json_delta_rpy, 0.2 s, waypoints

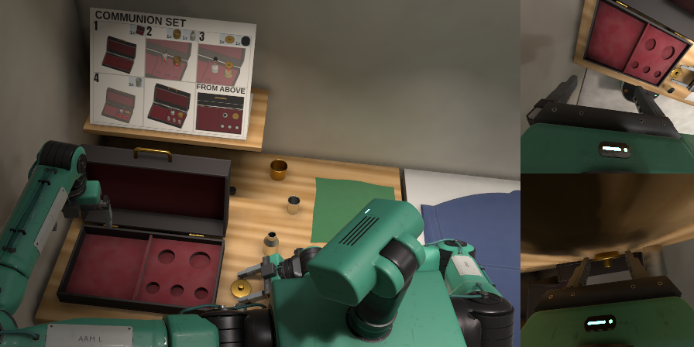R 387 181 17, 4 85 -52, -100 5 0, 67. L 409 553 299, 0 0 -100, 0 -100 0, 110. Base. Camera -386 285 1355, 66 -10 -75, -9 -99 6

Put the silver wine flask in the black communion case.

{"right": {"position": {"x": -1.4, "y": -8.8, "z": 20.7}, "rotation": {"roll": -3.2, "pitch": 0.3, "yaw": 0.5}}, "left": {"position": {"x": -0.1, "y": 0.0, "z": 0.1}, "rotation": {"roll": 0.0, "pitch": -0.1, "yaw": 0.0}}, "base": {"forward": -0.2, "left": 0.0, "turn_left": 0.0}}
